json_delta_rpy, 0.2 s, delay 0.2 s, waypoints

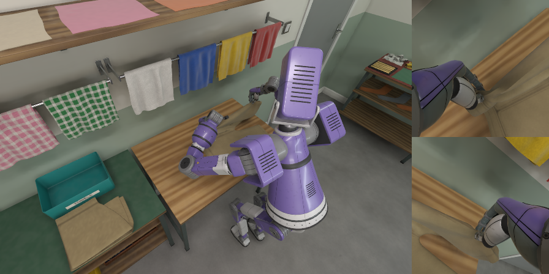R 511 -244 198, -1 0 -100, 100 0 -1, 0, tips 16 44 122, 20 60 126, 4 58 125, -13 53 122. L 511 117 120, -1 0 -100, -100 1 1, 0, tips 12 -47 121, 21 -59 126, 2 -59 126, -13 -51 122. Base. Camera -221 593 1052, 55 -36 -75, -52 -85 2

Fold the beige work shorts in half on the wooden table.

{"right": {"position": {"x": -0.7, "y": 0.3, "z": 0.3}, "rotation": {"roll": -0.1, "pitch": 0.2, "yaw": -0.1}, "thumb": {"thumb_x": 3.9, "thumb_y": 30.1, "thumb_z": -17.2}, "index": {"index_x": 0.1, "index_y": -23.1, "index_z": -10.0}, "middle": {"middle_x": 0.6, "middle_y": -10.8, "middle_z": -5.1}, "ring": {"ring_x": 0.0, "ring_y": 0.5, "ring_z": -0.7}}, "left": {"position": {"x": -0.9, "y": 0.8, "z": 0.4}, "thumb": {"thumb_x": 8.4, "thumb_y": -28.2, "thumb_z": -16.8}, "index": {"index_x": -1.4, "index_y": 24.2, "index_z": -10.9}, "middle": {"middle_x": 2.5, "middle_y": 13.2, "middle_z": -6.4}, "ring": {"ring_x": 0.1, "ring_y": -1.0, "ring_z": -0.2}}, "base": {"forward": -57.8, "left": 76.9, "turn_left": -8.1}}
